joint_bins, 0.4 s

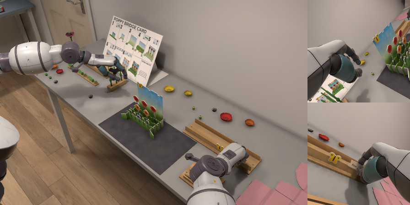R joints 113 46 -87 103 19 -53 76, 919 -141 33, 46 5 -89, 88 8 46, 0, tips 27 73 143, 30 92 156, 9 55 93. L joints 94 92 -57 110 95 -32 -4, 721 492 151, 35 -13 -93, -86 33 -38, 0, tips 24 -60 149, 30 -96 155, 8 -54 93. Torso joints 289. Base. Camera 321 -577 922, 37 67 -64, 85 -52 -4

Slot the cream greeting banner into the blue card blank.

149 134 134 139 157 115 112 1 128 128 128 128 128 128 128 128 128 128 128 128 128 128 128 128 0 128 128 128 128 128 128 128 128 128 128 128 128 128
